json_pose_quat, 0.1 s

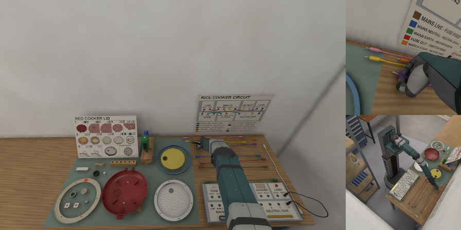R 787 70 -2, 10 29 -95, 95 -32 0, 1, tips 18 34 106, 18 56 108, 7 44 68. Base. Camera 24 182 977, 74 8 -66, 10 -99 0
{"arm": {"position": [0.787, 0.070, -0.002], "rotation": [0.088, -0.802, -0.577, -0.125], "gripper": 0.001, "thumb": [0.018, 0.034, 0.106], "index": [0.018, 0.056, 0.108], "middle": [0.007, 0.044, 0.068]}, "base": [0.000, 0.000, 0.000]}

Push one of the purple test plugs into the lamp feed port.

{"arm": {"position": [0.783, 0.073, -0.003], "rotation": [0.078, -0.787, -0.603, -0.103], "gripper": 0.000, "thumb": [0.018, 0.036, 0.105], "index": [0.019, 0.054, 0.107], "middle": [0.006, 0.043, 0.069]}}
